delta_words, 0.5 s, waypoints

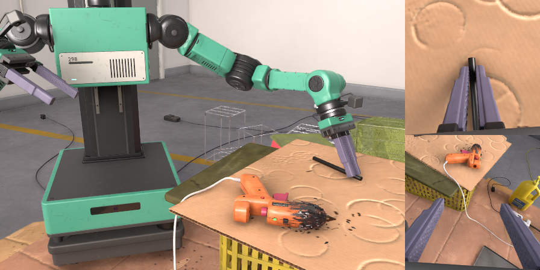R -285 167 737, 83 53 -20, -18 -8 -98, 80. L 363 377 830, 27 85 -46, -86 0 -51, 9. Camera 752, 0 32 95, 100 0 0

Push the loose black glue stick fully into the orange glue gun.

R right 27 down 11 away 9 tipaway 3 cw 4 tipleft 1 close 36 L left 17 up 38 near 5 tipnear 1 ccw 1 tipleft 1 close 9
